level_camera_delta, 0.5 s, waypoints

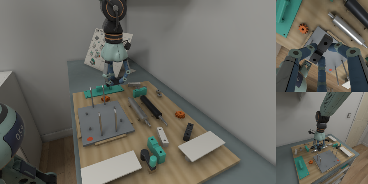R -84 242 526, -3 100 7, 51 8 -85, 28, tips 0 -20 151, 20 11 146, -20 11 146. Base. Camera 1237, 1 49 87, 100 -3 0

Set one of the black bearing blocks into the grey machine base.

R429499490502514502485t500508497i497494498m503495498 B500500500
